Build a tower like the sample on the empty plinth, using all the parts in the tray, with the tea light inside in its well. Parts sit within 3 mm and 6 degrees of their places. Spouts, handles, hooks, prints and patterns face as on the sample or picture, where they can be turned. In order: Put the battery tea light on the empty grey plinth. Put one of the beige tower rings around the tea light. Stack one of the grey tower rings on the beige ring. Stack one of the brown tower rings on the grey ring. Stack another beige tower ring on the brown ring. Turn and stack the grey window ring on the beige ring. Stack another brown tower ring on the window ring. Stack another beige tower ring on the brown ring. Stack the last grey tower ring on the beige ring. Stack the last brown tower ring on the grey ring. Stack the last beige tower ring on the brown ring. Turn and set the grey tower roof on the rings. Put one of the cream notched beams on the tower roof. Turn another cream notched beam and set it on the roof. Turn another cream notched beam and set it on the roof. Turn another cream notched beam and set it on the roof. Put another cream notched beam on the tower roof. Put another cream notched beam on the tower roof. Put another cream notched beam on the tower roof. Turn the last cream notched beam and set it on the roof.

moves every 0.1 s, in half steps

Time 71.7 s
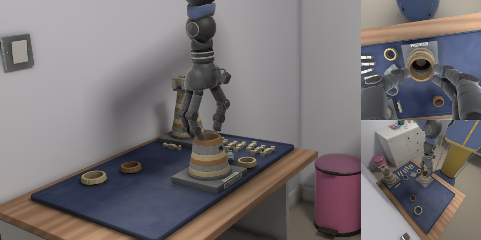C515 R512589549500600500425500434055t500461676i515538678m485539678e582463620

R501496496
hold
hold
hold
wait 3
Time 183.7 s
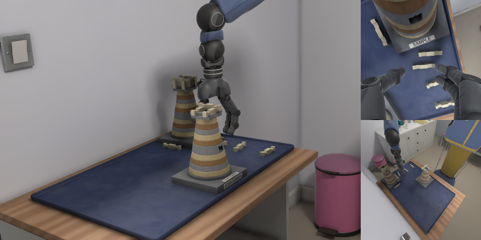C515 R521611612500600500588500548074t500451676i515547678m485547678e613471635

R501498498
hold
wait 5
R505506497
R510516498
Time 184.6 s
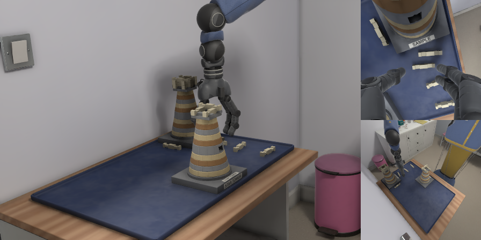C515 R522612612500600500588500548074t500451676i515547678m485547678e614471635

R510526498
R505528497498500500500
R503524497
R501516498t500504500i500496500m500496500
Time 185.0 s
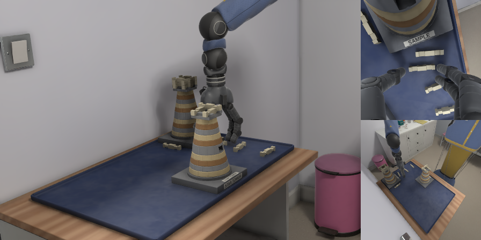C515 R523618612500600499588501547074t500451676i515547678m485547678e614475636

R499508496t500505500i500495500m500495500
Rt500505500i500495500m500495500
R501498498t500502500i500498500m500498500
Rt500505499i500496499m500496499
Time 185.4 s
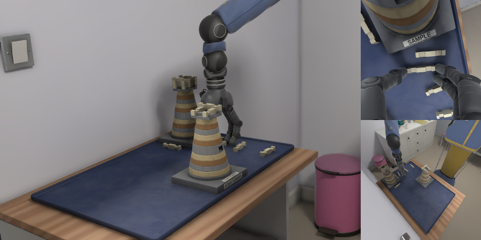C515 R523620612500600499588501548065t500456676i515543678m485543678e613476636

Rt500508499i500494499m500494499
Ri500494499
Rt500508499i500492499m500495500
Rt500506499i500493499m500498500
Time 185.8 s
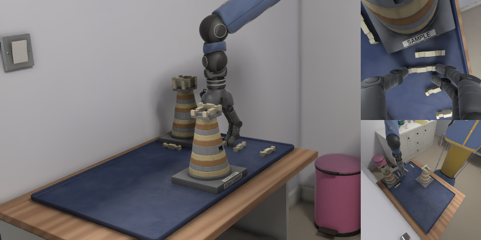C515 R523620612500600499588501548059t500459676i515543678m485537677e614476636

R499494496t500503500i500494500m500501501
R498486492500502500500t500502500i500495500
R498476484502504500500t500501500i500496500m500503500
R496462474502508500500
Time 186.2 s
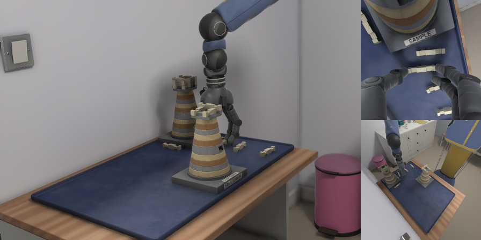C515 R523617610500600499589501546060t500458676i515543678m485538678e613475636

R492452467500514500500m500502500
R489442457500520500500t500501500e490478494
R488436450500526498500e490472494
R487434446500530498500i500497500e488474493
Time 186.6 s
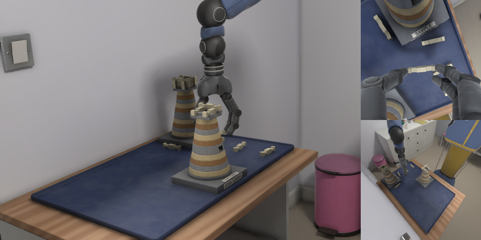C515 R521605602499600499595501532062t500457677i515543678m485539678e612469634

R487438446500534500500e485476491
R487440448500536500500
R487442448500534498500
R487444448500534498500
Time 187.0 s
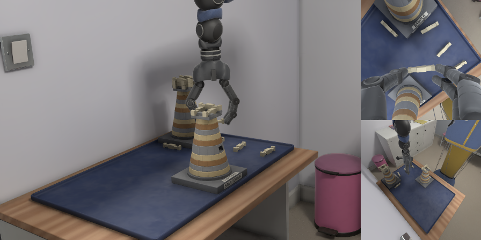C515 R518593590499600500600501506062t500457677i515543679m485539678e609464632

R487444448500536500500
R488442450500536500500
R487442448500534498500e476470485
R488442450500534498500e471446476
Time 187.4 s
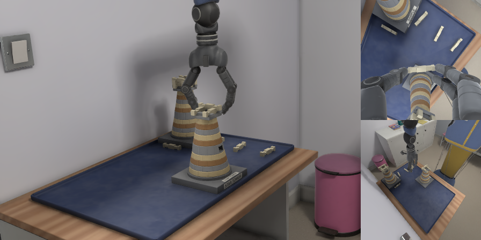C515 R516580579499600500598501479062t500457677i515543679m485539678e605458629

R487442448500536500500e473442474
R489444447500536500500e476460477
R487446446500534500500e477470481
R486454442500534498500e468456471
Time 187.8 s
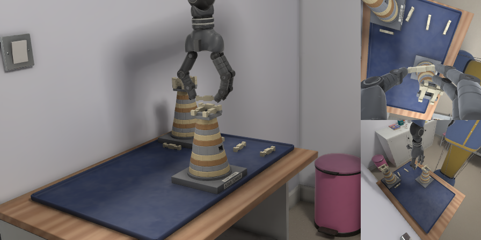C515 R513568568499600500588501453062t500457677i515543679m485539678e599446624

R484464436500534498500e463454466
R483478432500532500500e460476471
R483492430500528500500
R484504436500522500500
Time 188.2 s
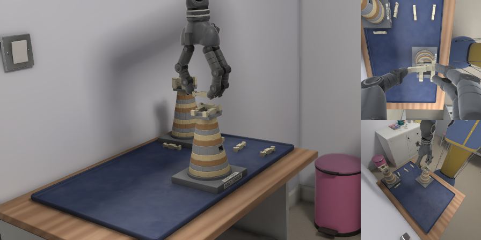C515 R510563555500600500576500435062t500457677i515543679m485539678e589439616

R487512446500516500500
R490512459498510500500
R495512472498504500500
R499506486
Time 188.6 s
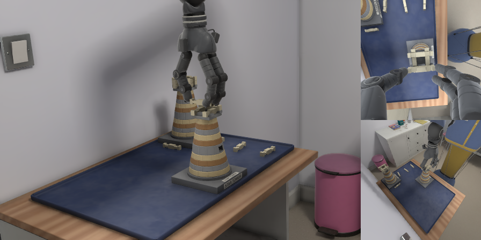C515 R508567545500600500568500427062t500457677i515543679m485539678e582442613

hold
hold
hold
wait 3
R500506498500502500500
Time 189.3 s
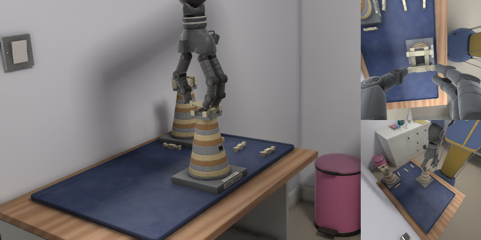C515 R508567544500600500568500427062t500457677i515543679m485539678e582443613

R500514498
R500514498502502500500
R500510498
R501508496
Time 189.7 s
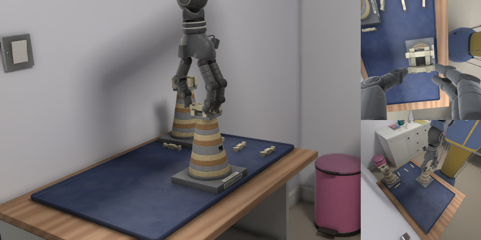C515 R507570544500600500567500426062t500457677i515543679m485539678e580445613

R501506496
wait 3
Rt500501500i500498500
Rt500501500i500499500
Rt500498500i500502500m500502500
Rt500497500i500503500m500503500
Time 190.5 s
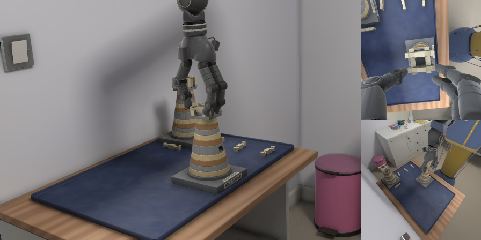C515 R507571544500600500567500426064t500456677i515544679m485540678e580445613

Rt500495500i500504500m500505500
Rm500506500
hold
R501496498t500498500m500504500
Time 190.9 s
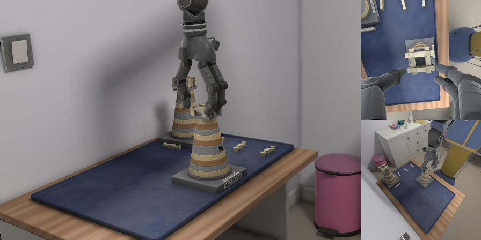C515 R507571544500600500567500426072t500452677i515547679m485546678e580445613

R502488501t500499500m500502500e509492504
R506480507i500500499e518488508
R515474519500504500500e532488515
R523472534500510500500
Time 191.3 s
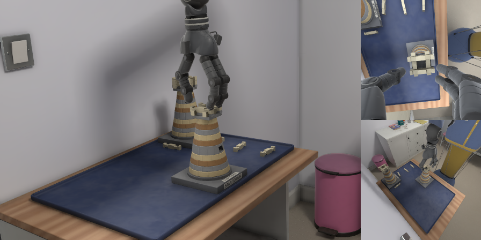C515 R510567548500600500565500424074t500451677i515547678m485547678e584443614

R528470549500514500500
R535472559500520500500
R541486566500526500500e570504534
R541502568500530500500e568512533
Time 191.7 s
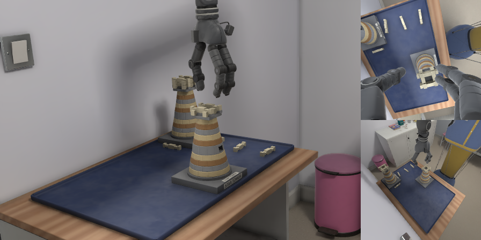C515 R517563562499600500552500414074t500451677i515547678m485547678e598442622

R539518565502534500500e560524533
R536532561501536498500e551534531
R532544556502536500500e546538528
R531552552502536500500e544544528
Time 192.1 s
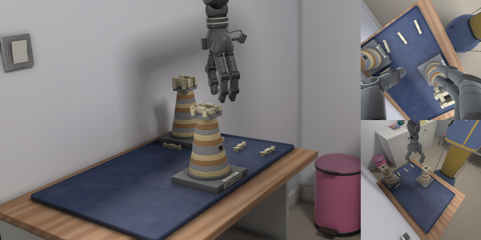C515 R525572576500600500526500403074t500451677i515547678m485547678e610448629

R532554548500536500500e541544525
R530556546500536500500
R530560546502536500500
R528558547502536500500
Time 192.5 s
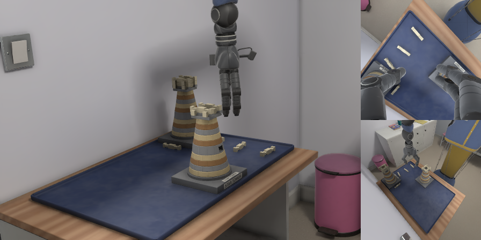C515 R531585588501600500498500400074t500451677i515547678m485547678e619457634

R528560549502536501500
R530562548500536502500e541544517
R530562548500532500500
R527562545502528500500
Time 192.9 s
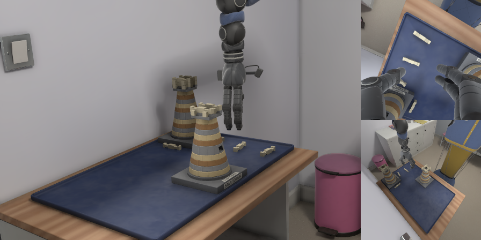C515 R536598598500600499475499403074t500451677i515547678m485547678e626467638

R524558537502522501500
R520548530502516501500
R515534521500510500500
R509524512
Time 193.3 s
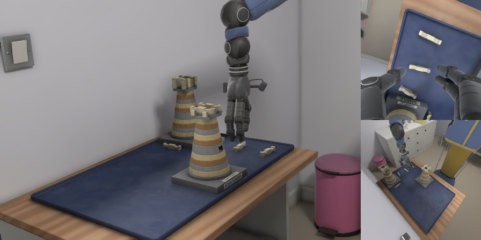C515 R541610606501600499462500408074t500451677i515547678m485547678e631475639

R503510505
R502500500
hold
hold
hold
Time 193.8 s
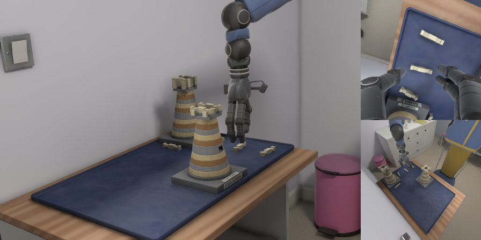C515 R541611607500600500462500408074t500451677i515547678m485547678e632476640

hold
hold
R499506496500502500500e494502499
R499518496
R499526496
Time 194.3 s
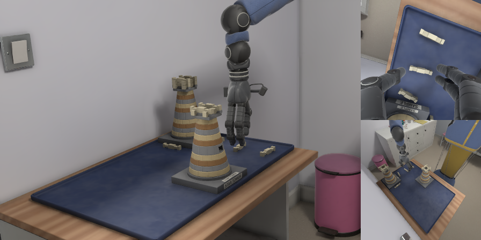C515 R541614606501600500461500408074t500451677i515547678m485547678e630476639

R501530498
R502524500502500501500
R501516498t500504500i500496500m500496500
R501506496t500505500i500495500m500495500
